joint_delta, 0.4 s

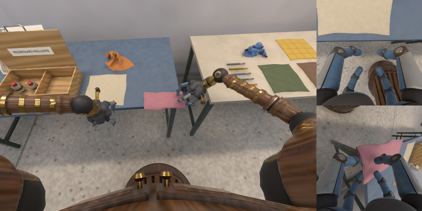R joints 68 60 -104 96 98 -60 -25, 621 -199 11, 1 67 -74, 71 52 47, 50, tips 0 -36 177, 33 0 176, 0 34 176, -33 0 176. L joints 65 90 -128 138 -142 64 43, 502 276 59, 34 0 -94, 66 -71 24, 70, tips 0 45 179, 45 0 179, 0 -45 179, -44 0 179. Torso joints 364. Base. Camera 104 -5 793, 52 -4 -86, -7 -100 0

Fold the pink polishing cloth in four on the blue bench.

R502503503501503496499450t500521493i473500489m500474490r527500489 L500500500500500500500499t500500500i500500500m500500500r500500500
